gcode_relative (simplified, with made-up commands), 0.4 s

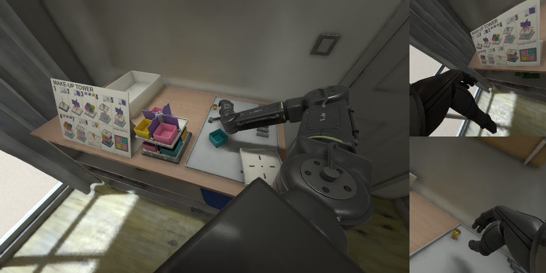R 530 -481 106, 58 -29 -76, 52 -59 62, 23, tips 11 21 103, 21 57 106, 5 57 106, -8 34 55, -18 33 50. L 504 264 287, 0 0 -100, -100 0 0, 81, tips 13 10 103, 18 -89 104, 3 -90 105, -11 -90 102, -24 -88 86. Base. Head -38 49. Camera 115 -48 564, 52 -40 -76, -61 -79 0

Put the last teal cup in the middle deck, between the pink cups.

T1 G91 G1 X-33.9 Y21.6 Z-11.9 A2.5 B9.3 C12.7 S20.8
T1 M100 (thumb) 1.2 1.7 1.8
T1 M100 (index) 0.1 -1.2 0.0
T1 M100 (middle) 0.6 -1.1 0.0
